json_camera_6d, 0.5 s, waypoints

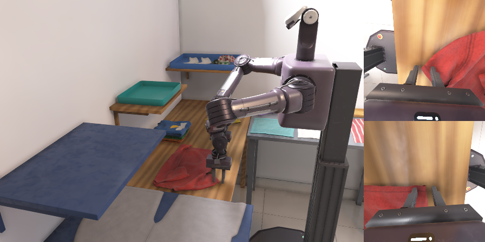R 214 169 1717, 3 92 39, 94 10 -31, 37. L 173 279 1464, 3 92 39, -96 -9 28, 32. Base. Camera 1624, -3 -92 -39
{"right": {"position": [0.214, 0.169, 1.717], "rotation": [0.329, -0.373, 0.867, 0.944, 0.101, -0.314], "gripper": 0.037}, "left": {"position": [0.173, 0.279, 1.464], "rotation": [-0.288, 0.382, -0.878, -0.957, -0.086, 0.276], "gripper": 0.032}, "base": [0.000, 0.000, 0.000]}

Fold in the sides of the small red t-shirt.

{"right": {"position": [0.207, 0.168, 1.720], "rotation": [0.324, -0.379, 0.867, 0.945, 0.095, -0.312], "gripper": 0.014}, "left": {"position": [0.167, 0.280, 1.466], "rotation": [-0.296, 0.373, -0.879, -0.955, -0.086, 0.285], "gripper": 0.014}, "base": [0.000, -0.001, -0.001]}
